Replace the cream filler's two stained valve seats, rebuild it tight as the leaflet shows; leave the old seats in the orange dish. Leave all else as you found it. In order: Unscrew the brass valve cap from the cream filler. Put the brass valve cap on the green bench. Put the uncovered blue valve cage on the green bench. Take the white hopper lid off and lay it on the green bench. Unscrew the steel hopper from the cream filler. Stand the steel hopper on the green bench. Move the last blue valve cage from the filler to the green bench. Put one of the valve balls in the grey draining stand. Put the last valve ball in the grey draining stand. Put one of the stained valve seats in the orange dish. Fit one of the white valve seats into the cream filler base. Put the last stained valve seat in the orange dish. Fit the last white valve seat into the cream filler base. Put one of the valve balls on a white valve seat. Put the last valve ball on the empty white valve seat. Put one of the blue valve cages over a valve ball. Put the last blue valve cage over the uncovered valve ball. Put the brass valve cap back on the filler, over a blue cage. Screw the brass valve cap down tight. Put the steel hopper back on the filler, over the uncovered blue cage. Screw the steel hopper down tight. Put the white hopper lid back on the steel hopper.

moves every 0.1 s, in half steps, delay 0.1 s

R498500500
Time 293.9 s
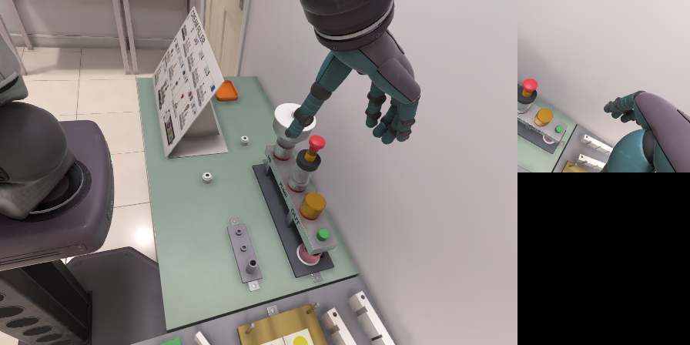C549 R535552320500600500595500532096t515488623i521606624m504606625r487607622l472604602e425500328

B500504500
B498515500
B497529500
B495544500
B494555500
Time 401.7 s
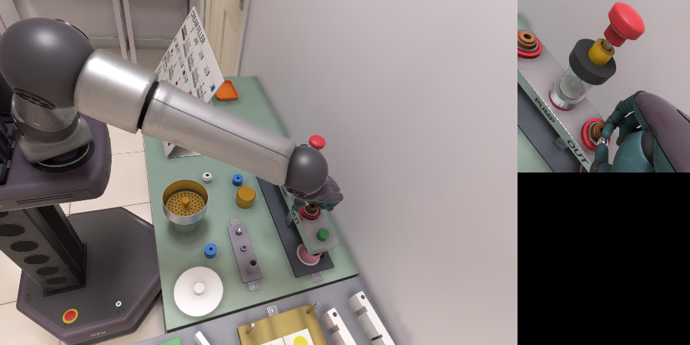C549 R550633344500600500578500563002t518533606i519557608m506544565r490542557l479541552e447554330

R399584456500486500500
R402594459500486500500
R404596459500486500500
R406596459500486500500
R421592464500488500500
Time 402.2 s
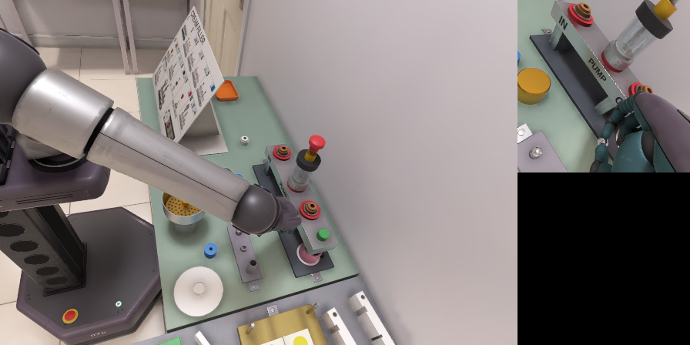C549 R531650335500600500572500570002t518533606i519557608m506544565r490542557l479541552e437556320

R442584474500490500500
R466568485500492500500
R483552495r500501500
R490536498t500501500i501498499
Rt500499500i500501500r500499500
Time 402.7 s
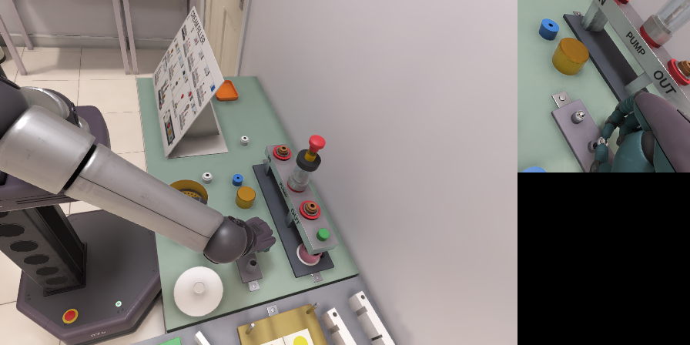C549 R524664332500600500568500573002t518533606i519557608m506544565r490542557l479541552e435562313

Rt500497500i500502500r500499500
Rt500495500i499505500
Rt500494500i499508499m500500503r500500502l500499502
Rt500498500m500499506r500500504l500499504
Ri499503500m500500506r500499503l500499503
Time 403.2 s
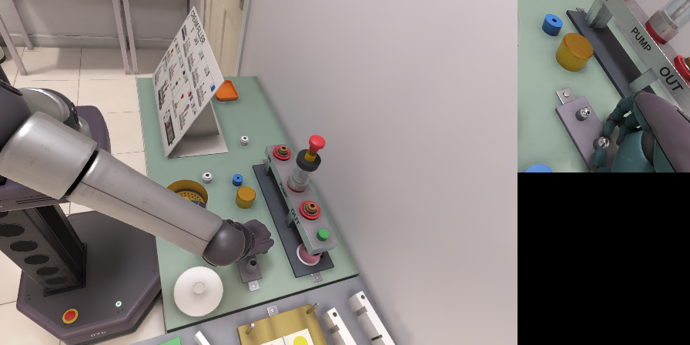C549 R524665332500600500568500573012t518527606i518565608m506544567r490541559l478540554e435563313

Rm500500506r500500502
Rt500499500i500501500r500500502l500500502
R500486500t499497500i500503500m500500503r500500502
R500466500r500500502
R507440505500508500500r500500502l500500502
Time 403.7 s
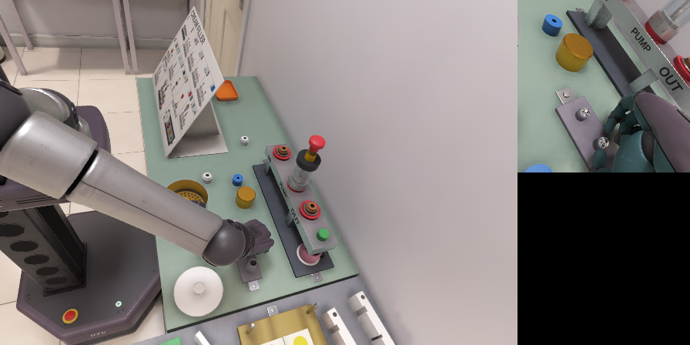C549 R524663332500600500568500573015t517526606i517568608m506544574r490541563l478540557e435562313

R520420512500524500500r500500502
R539408522500538500500r500500502
R557408530500548500500l501500501
R569410534500552500500
R574412537500554500500r500499501
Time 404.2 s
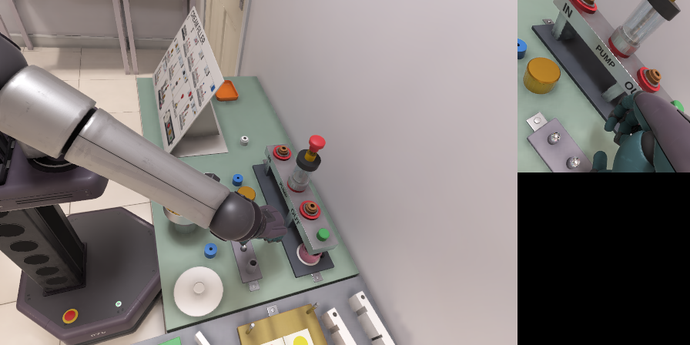C549 R531648335500600500583500556016t517525606i517568608m506544574r490541565l479540559e435552325

R578414538500554500500l500499501
R582416540500554498500
R587430544500554498500
R595446547500554498500
R593476547500552498500
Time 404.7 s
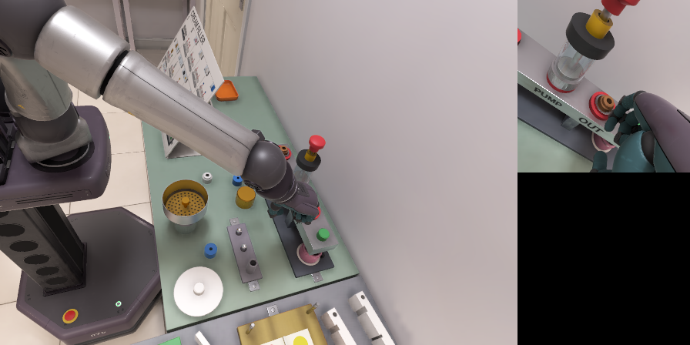C549 R547634343499600500597501524016t517525606i517568608m506544574r490540566l478539560e442545343

R585506545498548498500
R563532535498540498500
R537546521
R515542509500514500500
R504528501500506500500t500501500i500498500
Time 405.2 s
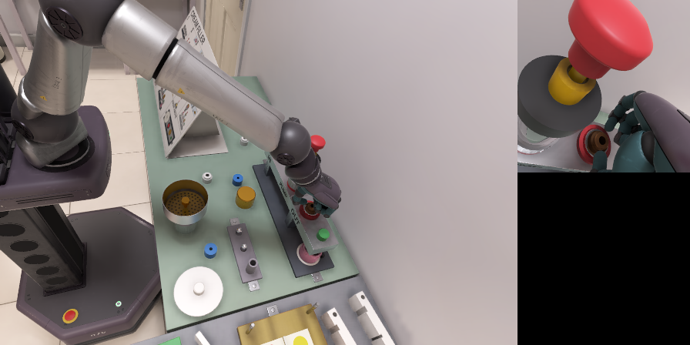C549 R559638349500600500600500500016t517525606i517568608m506544574r490540566l478539560e453547354

Rt500505500i500495500
R498504500i500495500
Ri500500499
R496500501500498500500t501503498i501495497l501500499
Rt502512495i503486493m500500497r500500497l501501498
Rt502519490i504479488l501500497
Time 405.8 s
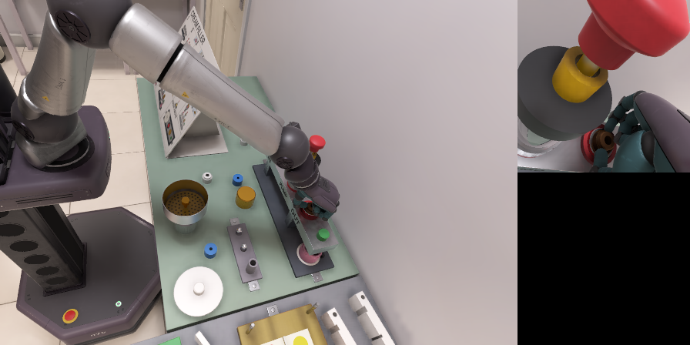C549 R560640349500600500600500500012t517529606i517567608m506544574r490540566l479539560e454547354

Rt502521490i504477487m500500497r500500497l501500497
Rt502522489i504477487m500500497r500500497l501500497
Rm500500497r500500497
Ri503477486m500500497r500500497l500500498
Rm500500497r500500497l500500498
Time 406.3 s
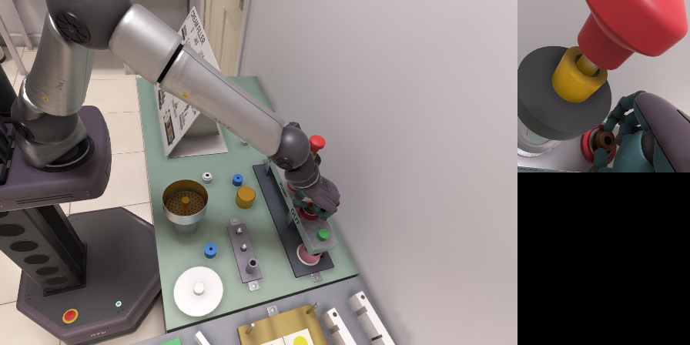C549 R560640349500600500600500500011t517529607i517566608m506544569r490540561l479539555e454547354

hold
Rm500500497r500501497l500501498
R498500500500490500500
R498498500500474500500m500500497l500501498
R498496500500460500500
R498494500500452498500m500501498r499501499l500501499
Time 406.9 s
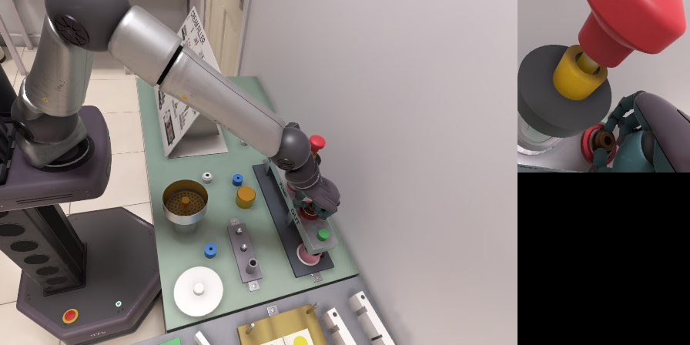C549 R560640349499600500600501507011t519529607i517566608m507544564r490540557l479540552e454548349

R498492500500448498500
R498490500500446498500e499536422
R498490500500446498500t500522487r500502499l500501499
R498488500500446498500
R498488498500446498500
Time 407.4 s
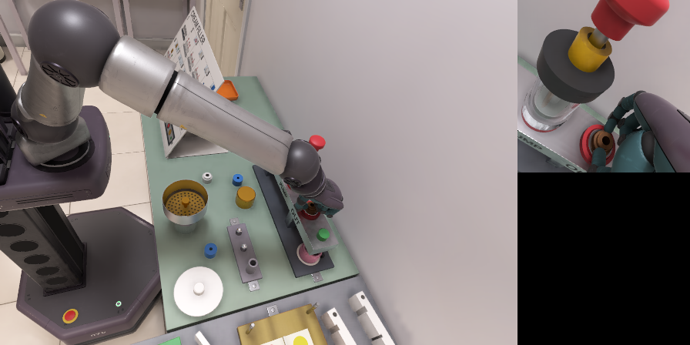C549 R560639349500600500592500540012t519528607i517565608m506545563r490542556l478542551e454555336

R498488498500446500500
R498488498500446500500
R498488498500446500500
R500492498500446498500
R500492498500446498500t500523487i505479487
